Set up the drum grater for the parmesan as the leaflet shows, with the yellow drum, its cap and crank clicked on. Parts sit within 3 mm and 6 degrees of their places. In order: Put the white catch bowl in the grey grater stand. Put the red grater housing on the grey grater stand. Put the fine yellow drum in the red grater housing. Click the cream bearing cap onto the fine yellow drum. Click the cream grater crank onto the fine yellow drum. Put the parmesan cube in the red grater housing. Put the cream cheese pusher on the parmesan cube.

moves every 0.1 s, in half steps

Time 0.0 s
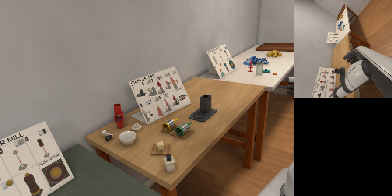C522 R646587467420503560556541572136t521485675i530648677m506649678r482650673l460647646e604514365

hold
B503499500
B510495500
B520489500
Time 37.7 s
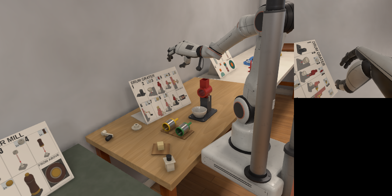C522 R537577576474562574425439526058t521527677i534606678m509606678r486557594l469556585e602516430

R488516498490512497500
R488518498488514496500
R487524495485516494500
R482534491481518492500
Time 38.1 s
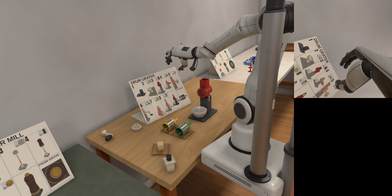C522 R534582575484570570427444540058t521527677i534606678m509606678r486557594l469556585e604516430

R482540486480516491500
R485536485480512491500
R490526488485508494500
R491522491487508495500
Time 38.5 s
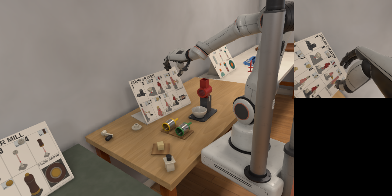C522 R532590572495580560429455554058t521527677i534606678m509606678r486557594l469556585e606516432

R488532484480508494500
R484546475473510490500
R482554470470510488500
R480558465467508489500
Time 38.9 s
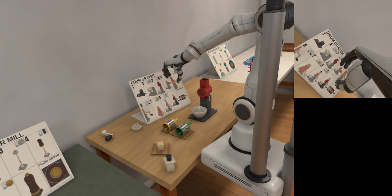C522 R529601566505590544431471566058t521527677i534606678m509606678r486557594l469556585e605515437

R484556462466506491500
R485558456466504491500
R485556451466500491500
R487558448464498492500
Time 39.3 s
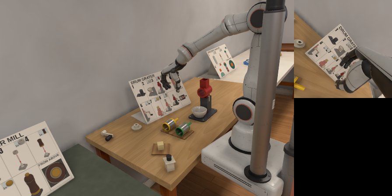C522 R526614555513597519432495573058t521527677i534606678m509606678r486557594l469556585e601514444

R490556447464498492500
R491558441463498494500
R493558442466496496500
R497560446468496496500
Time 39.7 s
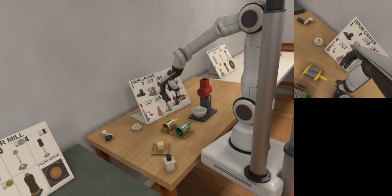C522 R524625543518598496431515571058t521527677i534606678m509606678r486557594l469556585e596514451

R499558459476496498500
R500554475487498500500
R502536492495500502500
R503516499
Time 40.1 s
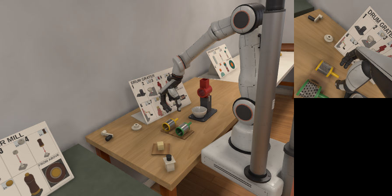C522 R524637534520596483430527566058t521527677i534606678m509606678r486557594l469556585e592515457

hold
R503498499500500500500
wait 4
R502498501
hold
hold
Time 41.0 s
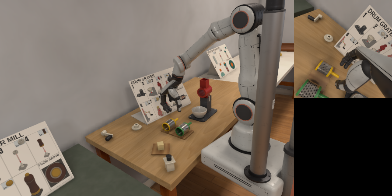C522 R524638535520596482430527566058t521527677i534606678m509606678r486557594l469556585e591515457

hold
R503516499t501507500i500495500m500495500
R505532498
R507540495t500507500m500495500
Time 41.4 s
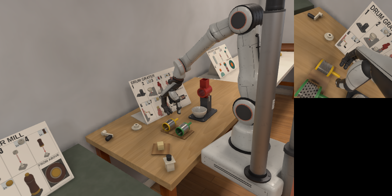C522 R524642535520596482430527566049t522532677i534602678m509602678r486557594l469556585e590515458

R507536495t500506500i500496500m500495500
R506532497t500505500i500496500m500495500
R504530497t500505500i500496500m500495500
R505526496t500505499i500496500m500495500
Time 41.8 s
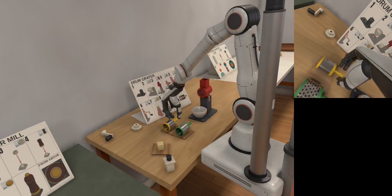C522 R525650534520596482430527566036t522539677i534597678m509596678r486557594l469556585e588516461

R504522497t500505499i500496500m500495500
R504518497t500505500i500496500m500495500
R504516497i500496500m500495500
R503508499t500503500i500496500m500495500
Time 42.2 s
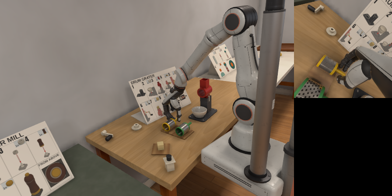C522 R526654533520596482430527566025t522544677i534592678m509589678r486557594l469556585e587516463

Rt500504500i500495500m500495500
Rt499505500i500495500m500495500
Ri500495500m500495500
Rt500505500i500495500m500494500
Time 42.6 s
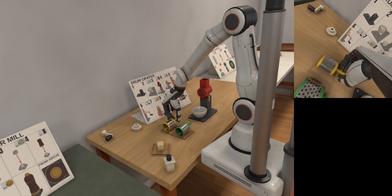C522 R526654533520596482430527566015t521549677i534586678m509583678r486557594l469556585e587516464

Rt500505500i500495500m500494500
Rt500500499i500495500m500499500
Rt500500499i500495500
Ri500495500
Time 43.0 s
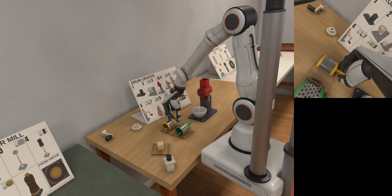C522 R526654533520596482430527566012t521548677i534581678m509582679r486557594l469556585e587516464

Rt501511498i499497499m499493498r500500499l501500499
Rt502523493i498493496m499488495r500500496l501500496
Rt504533488i497488494m499484492
Rt504532488i497486495m499484492r500500496l501501496
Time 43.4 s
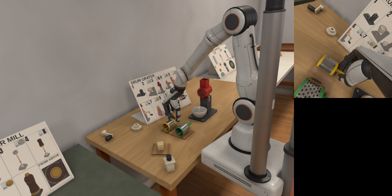C522 R526654533520596482430527566008t521551676i534581677m509580678r486557591l470556582e587516464

R502480501r500500496l501501496
R502456501t503531488i497487495r500500496
R511434506i497486494m498484492r500501496l500501497
R523424512r500501496l500501497
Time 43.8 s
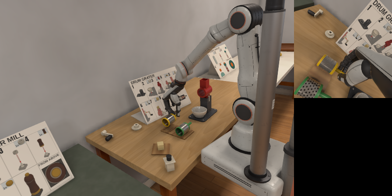C522 R527644534519597482430526566008t522552676i533581678m509580678r487557585l470557577e590515459

R537418524
R548416533r499501496l500501497
R553418544500502500500
R555424554
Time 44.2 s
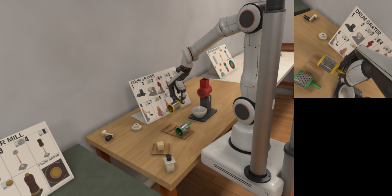C522 R537626542518597483430525567008t522552676i533581678m509580678r486558581l469558574e596514451

R555428563499500502500r500502498l500501498
R555436568
R554442577502500501500
R552450580502500501500r499502499
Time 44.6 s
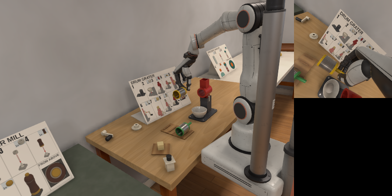C522 R549613558516597484429523567008t522552676i533581678m509580678r486560580l469559572e596514454

R554456581502500501500
R553462583504500502500
R554470586505500503500
R557476589505500503500
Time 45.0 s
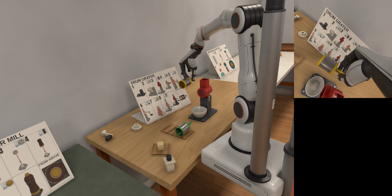C522 R559606574514598485429520567008t522552676i533581678m509580678r485561579l469559572e595516465

R557484585507500504500
R562490583510500503500
R569498580510500503500
R573508571510500503500
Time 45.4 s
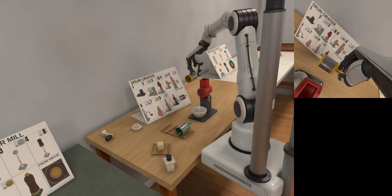C522 R574604595511599491428514568008t522552676i533581678m509580678r485561579l469559572e596519479

R580520559512500504500t502530489
R589530545514500503500
R592540519515500501500
R591546494515500501500
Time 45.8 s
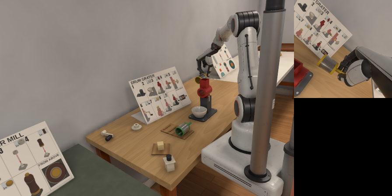C522 R593612603508600500427506568008t521552677i533581678m509580678r485561579l469559572e601522485

R586548471515500501500
R572546454511500501500
R538534450507500499500
R504518454
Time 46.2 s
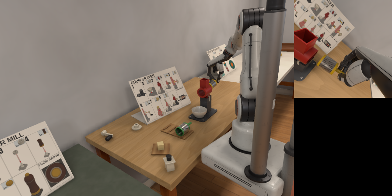C522 R605621595507599508427500569008t521552677i533581678m509580678r485561579l469559572e605520479

R488504467
hold
hold
hold
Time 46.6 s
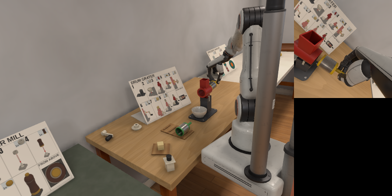C522 R604621592508599508427500569008t521552677i533581678m509580678r485561579l469559572e604518475

hold
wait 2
R497498496
hold
hold
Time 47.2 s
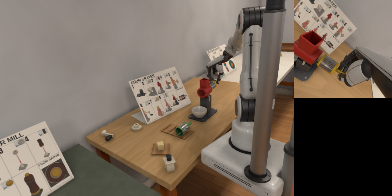C522 R604621592508599507427501569008t521552677i533581678m509580678r485561579l469559572e604518475

Rt501530489m498483492
hold
R499498497502498501500
R498498495500494500500
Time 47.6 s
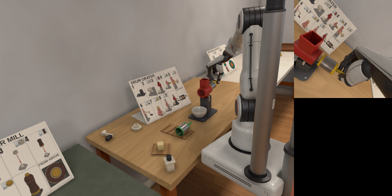C522 R603621592507599508427500568008t521551677i533581678m508580678r485561579l469559572e604518475

R498496492500492500500
R494498490500494500500
R490498485
R489496487
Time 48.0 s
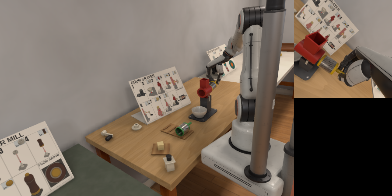C522 R602621590507599508424500565008t521551677i533581678m508580678r485561579l469559572e604518474

R493492492
R497492494
R497494494499500502500
R495500493495500504500
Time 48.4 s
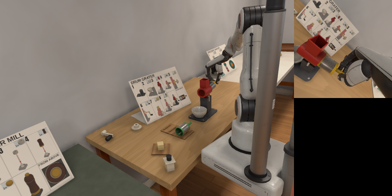C522 R601620589507599508424500565008t521551677i533581678m508580678r485561579l469559572e603518473

R491506491493500505500
R490512488492500507500
R490510488491500509500
R495504493
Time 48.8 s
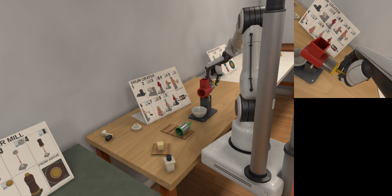C522 R599622587502600502424500565008t521551677i533581678m508580678r485561579l469559572e604518475

hold
hold
hold
R490502488499500502500
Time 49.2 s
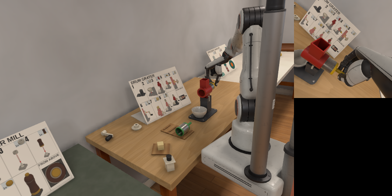C522 R598622586501600501424500565008t520551677i533581678m508580678r485561579l469559572e604518475

R480504478495500504500t501530488
R475502471
R475500471
R474500468499500502500
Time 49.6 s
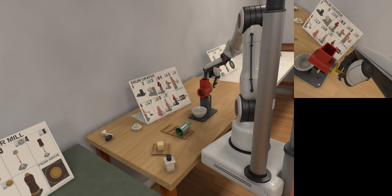C522 R594623581500600499424500565008t520551677i533581678m508580678r485561579l469559572e602517471

R473498470
R480498478
R486498484
hold
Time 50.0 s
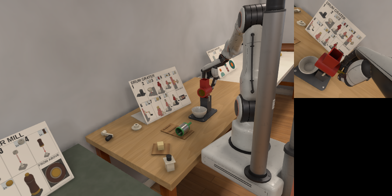C522 R589623576499600499424500565008t520551677i533581678m508580678r485561579l469559572e601516467

R497498496
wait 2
Rt500515495i499493498m500491496
R499498497t501500500i500499500m500499500
Rt500499500i500501500m500501500
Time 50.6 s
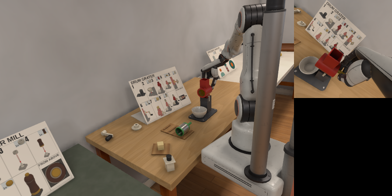C522 R589623576499600499424500565009t520550677i533581678m508580679r485561579l469559572e601516467

Rt500499500i500502500m500502500
Rt500499500i500502500m500502500
Rt500498500i500503500m500503500
Rt500496499i500506499m500506499r500498505l501498505
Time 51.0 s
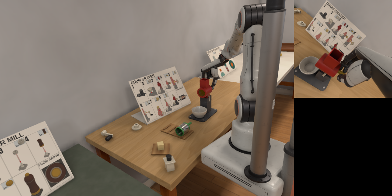C522 R589623575499600499424500565014t520548677i533584678m508583679r485561579l469559572e601516466

Ri500507499m501505499
Rt501499499i500504500r500498510l501497508
R500494500t501497500i500502501m501503500r500498507l500499505
R504476502t501492501i500506501m500508500r500500505l500500504
